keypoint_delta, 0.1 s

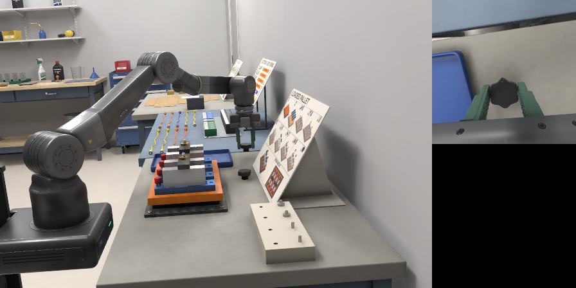R 89 407 1686, 0 100 0, 100 0 0, 41. Base. Camera 454, -1 23 97, 100 6 0

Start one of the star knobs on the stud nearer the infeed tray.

R479456471511500495489500506 B500500500
